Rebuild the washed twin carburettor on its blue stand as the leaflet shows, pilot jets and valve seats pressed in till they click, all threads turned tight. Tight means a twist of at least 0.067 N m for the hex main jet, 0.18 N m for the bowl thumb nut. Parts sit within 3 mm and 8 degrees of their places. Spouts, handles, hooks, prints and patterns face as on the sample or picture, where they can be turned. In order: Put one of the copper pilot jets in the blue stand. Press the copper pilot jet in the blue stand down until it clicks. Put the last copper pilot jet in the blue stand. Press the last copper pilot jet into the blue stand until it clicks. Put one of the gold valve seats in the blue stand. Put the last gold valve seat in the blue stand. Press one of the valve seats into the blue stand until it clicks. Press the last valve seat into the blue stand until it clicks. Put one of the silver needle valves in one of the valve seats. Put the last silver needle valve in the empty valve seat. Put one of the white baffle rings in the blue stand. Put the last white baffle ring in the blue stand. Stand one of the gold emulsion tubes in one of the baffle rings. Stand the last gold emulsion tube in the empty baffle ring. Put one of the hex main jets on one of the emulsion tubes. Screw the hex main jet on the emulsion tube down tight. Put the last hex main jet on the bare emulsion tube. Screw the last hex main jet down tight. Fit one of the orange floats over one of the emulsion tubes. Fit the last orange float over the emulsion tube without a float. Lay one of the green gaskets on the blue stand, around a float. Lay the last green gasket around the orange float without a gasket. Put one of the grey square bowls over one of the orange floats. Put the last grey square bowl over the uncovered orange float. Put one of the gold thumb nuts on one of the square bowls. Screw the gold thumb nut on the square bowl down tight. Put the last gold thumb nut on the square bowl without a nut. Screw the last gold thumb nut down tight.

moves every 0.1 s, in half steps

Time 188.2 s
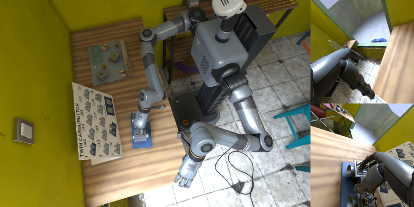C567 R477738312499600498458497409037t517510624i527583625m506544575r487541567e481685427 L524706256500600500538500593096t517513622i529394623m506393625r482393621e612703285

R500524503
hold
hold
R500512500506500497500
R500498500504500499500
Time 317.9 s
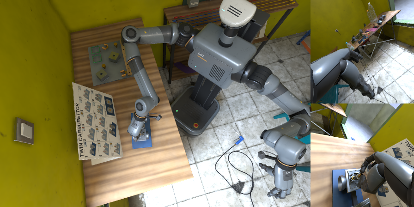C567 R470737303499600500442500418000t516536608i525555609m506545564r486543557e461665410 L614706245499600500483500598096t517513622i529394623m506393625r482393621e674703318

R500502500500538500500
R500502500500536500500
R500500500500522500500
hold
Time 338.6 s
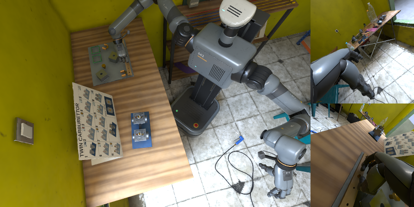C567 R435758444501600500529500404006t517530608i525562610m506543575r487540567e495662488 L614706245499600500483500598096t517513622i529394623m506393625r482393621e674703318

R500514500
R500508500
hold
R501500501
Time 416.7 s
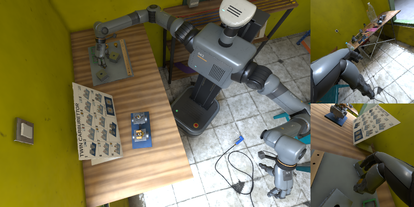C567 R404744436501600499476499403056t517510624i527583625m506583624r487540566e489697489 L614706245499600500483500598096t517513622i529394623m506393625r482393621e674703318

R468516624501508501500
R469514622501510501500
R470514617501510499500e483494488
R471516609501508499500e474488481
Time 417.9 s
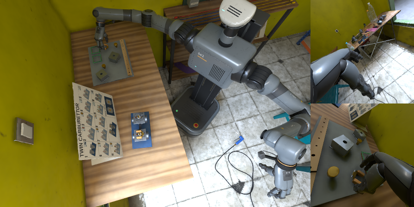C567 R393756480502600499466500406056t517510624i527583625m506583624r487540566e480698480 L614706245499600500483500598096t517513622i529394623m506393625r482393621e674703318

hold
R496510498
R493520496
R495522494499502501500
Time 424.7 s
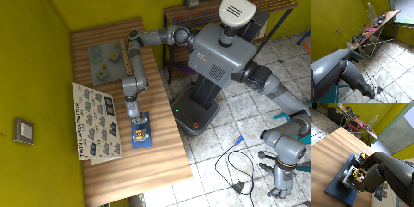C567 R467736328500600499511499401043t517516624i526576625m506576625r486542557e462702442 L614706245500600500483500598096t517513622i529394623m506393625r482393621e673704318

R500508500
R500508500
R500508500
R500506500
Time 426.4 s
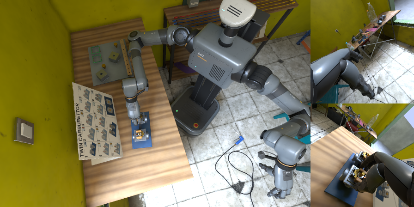C567 R467738328500600499511499401049t517513624i526579625m506579625r486542557e462703442 L614706245500600500483500598096t517513622i529394623m506393625r482393621e673704318

Rt500498500r500499505
Rr500499505
Rm500501500r500499505
Rr500499505
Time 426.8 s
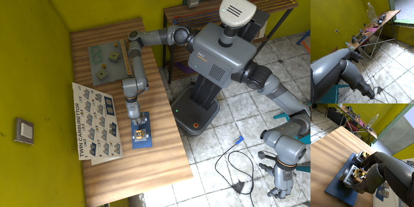C567 R467738328500600499511499401055t517511624i527583625m506582625r487541563e462703442 L614706245500600500483500598096t517513622i529394623m506393625r482393621e673704318

hold
R500494500
R501486501
R501472501
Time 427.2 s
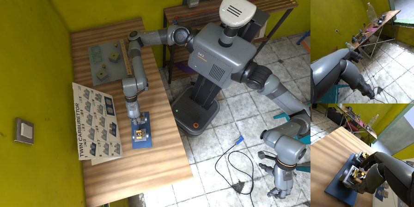C567 R467736328500600499511499401055t517511624i527583625m506582625r487540566e462703442 L614706245500600500483500598096t517513622i529394623m506393625r482393621e673704318

R500458500
R500454500501500499500
R500462500
R500478500
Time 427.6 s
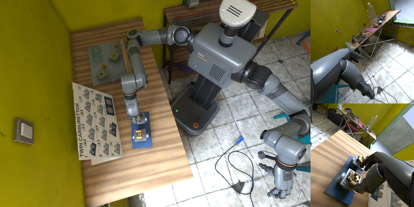C567 R467728328500600499511499401055t517511624i527583625m506582625r487540566e461699440 L614706245500600500483500598096t517513622i529394623m506393625r482393621e673704318

hold
R500498500
hold
hold
hold
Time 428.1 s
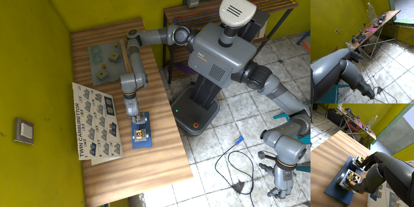C567 R467727328500600499511499401055t517511624i527583625m506582625r487540566e461699440 L614706245500600500483500598096t517513622i529394623m506393625r482393621e673704318

R490502512t500494500i501505500m500506500
R478506532500502500500t500489500i501511500m500512500
R460510557
R444514580500504500500
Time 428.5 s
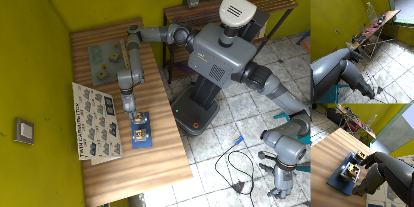C567 R462728335500600499510499400073t517502624i528592625m506592625r487540566e462697447 L614706245499600500483500598096t517513622i529394623m506393625r482393621e673704318

R435516594500504500500t500497500
R433516598500504500500
R429516600500504500500
R430518598500504500500
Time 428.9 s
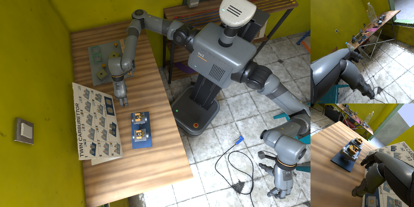C567 R445732359501600498506498400078t516499624i528593625m506594625r487540566e469687466 L614706245499600500483500598096t517513622i529394623m506393625r482393621e673704318

R430518598501506499500
R432520597503506500500
R432520597501512501500
R430520598500518500500
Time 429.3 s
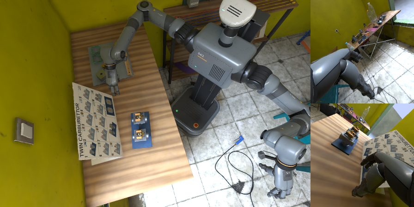C567 R430736380500600498498498400078t516499624i528593625m506594625r487540566e476682478 L614706245499600500483500598096t517513622i529394623m506393625r482393621e673704318

R430520601501524499500
R429520603501532499500e533522535
R428520601501540499500
R430520598503544500500
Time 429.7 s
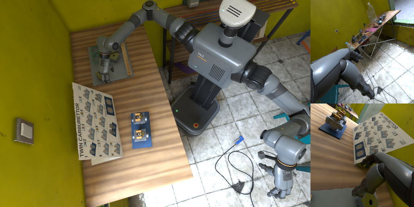C567 R414741402501600498473498404078t516499624i528593625m506594625r487540566e484688485 L614706245499600500483500598096t517513622i529394623m506393625r482393621e673704317

R435518594501548501500
R435518591501554501500e526504522
R436518587500554500500e517494515
R439516584500552500500
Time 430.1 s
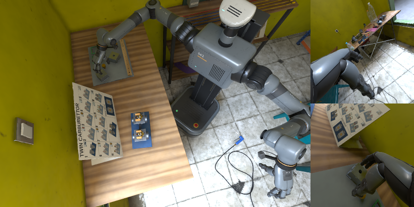C567 R400744423500600498438498422078t516499624i528593625m506594625r487540566e489689490 L614706245499600500483500598096t517513622i529394623m506393625r482393621e673704317

R439516584500554500500
R439518584501554501500
R441520583501552501500
R442520582501550501500
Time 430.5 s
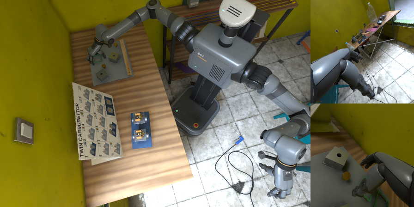C567 R387748441500600498412499452078t516499624i528593625m506594625r487540566e490689490 L614706245499600500483500598096t517513622i529394623m506393625r482393621e673704317

R448524573500546500500e488496490
R456528561500540500500
R472532537501524501500
R488532514501510501500
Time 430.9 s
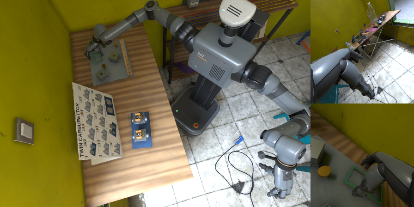C567 R380755452500600499403499474078t517499624i528593625m506594625r487540566e487689488 L614706245500600500483500598096t517513622i529394623m506393625r482393621e673704318

R497520503
hold
hold
hold
hold
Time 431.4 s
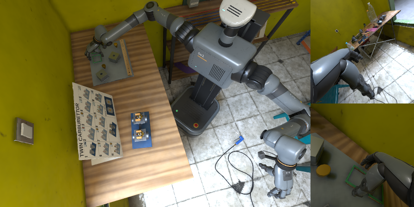C567 R379756453499600499403499475078t517499624i528593625m506594625r487540566e487691488 L614706245500600500483500598096t517513622i529394623m506393625r482393621e673704318

R500510497500498500500
R502520496500496500500
R501522499
R500518500500498500500
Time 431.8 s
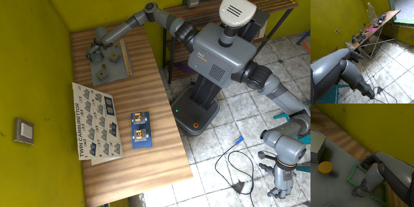C567 R380760452499600499404499473078t517499624i528593625m506594625r487540566e486692487 L614706245500600500483500598096t517513622i529394623m506393625r482393621e673704318

R500510500
hold
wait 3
Rt500504500i500497500m500495500
R499500501500502500500
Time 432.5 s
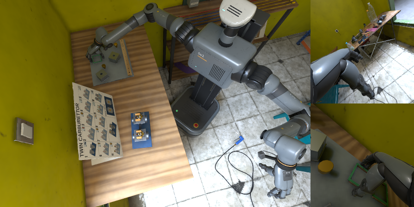C567 R380761452500600499404499473075t516500624i528592625m506592625r487540566e486693487 L614706245499600500483500598096t517513622i529394623m506393625r482393621e673704318

Ri500497500m500495500
R500500500t500504500i500497500m500495500
Rt500504500i500497500m500495500
Rt500504500i500497500m500499500
Rt500504500i500497500
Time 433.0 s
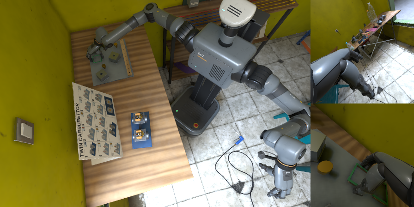C567 R380761452500600499404499473067t516504624i527588625m506587625r487540566e486693487 L614706245500600500483500598096t517513622i529394623m506393625r482393621e673704318

Rt500504500i500497500
Rt500501500i500501500m500499500
Rt501503500i500499500m500497500r500500498
Ri500499500r500500497
Ri500498500
Rt500503500r500500497
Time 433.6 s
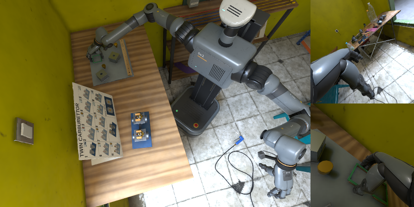C567 R380761452500600499404499473065t517506624i527588625m506587625r487540564e486693487 L614706245500600500483500598096t517513622i529394623m506393625r482393621e673704318

R500498500r500501498
R500486500r500501498
R500470497
R509458486500492500500
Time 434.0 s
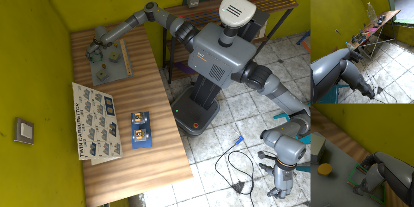C567 R380757452500600499404499473065t517506624i527588625m506587625r487541561e486691487 L614706245500600500483500598096t517513622i529394623m506393625r482393621e673704318

R518454469500484500500
R533458447500474500500e510482510
R542466431500466500500e508486509
R551474417500458500500e505492506
